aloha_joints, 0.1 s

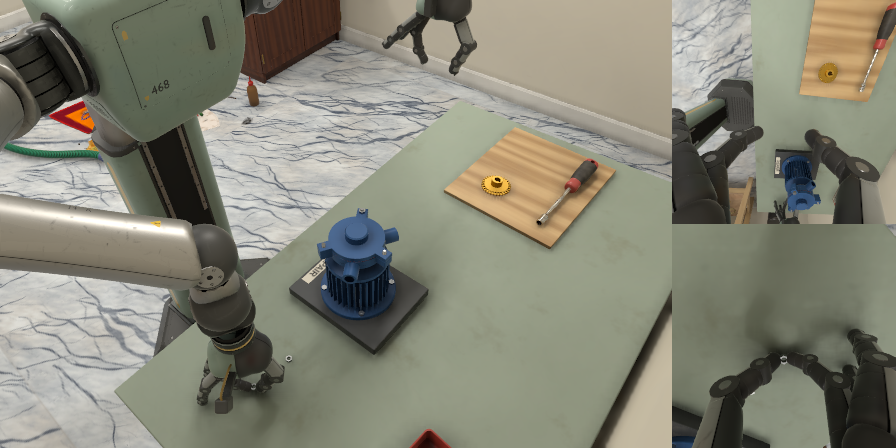R joints 106 41 -126 106 -62 4 -68, 508 -247 17, 1 0 -100, -77 -64 0, 5, tips 0 -12 144, 23 78 145, 0 10 146, -23 78 145. L joints 157 53 -139 118 -83 35 -39, 432 342 291, 0 0 -100, 100 0 0, 47, tips 0 33 145, 23 -103 129, 0 -32 146, -23 -103 129. Torso joints 703. Base. Camera 869 -401 761, -48 49 -73, 75 66 -5
[2.735, 0.924, -2.418, 2.054, -1.453, 0.613, -0.688, 0.37, 0.000, 0.033, 0.145, 0.023, -0.103, 0.129, 0.000, -0.032, 0.146, -0.023, -0.103, 0.129, 1.844, 0.715, -2.197, 1.843, -1.087, 0.073, -1.185, 0.04, 0.000, -0.012, 0.144, 0.023, 0.078, 0.145, 0.000, 0.010, 0.146, -0.023, 0.078, 0.145, 0.703, 0.000, 0.000, 0.000]

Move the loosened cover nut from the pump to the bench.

[2.734, 0.923, -2.418, 2.052, -1.452, 0.614, -0.689, 0.38, 0.000, 0.033, 0.145, 0.023, -0.102, 0.129, 0.000, -0.032, 0.146, -0.023, -0.102, 0.129, 1.843, 0.715, -2.198, 1.841, -1.087, 0.073, -1.186, 0.05, 0.000, -0.013, 0.144, 0.023, 0.077, 0.145, 0.000, 0.011, 0.146, -0.023, 0.078, 0.145, 0.703, 0.000, 0.000, 0.000]
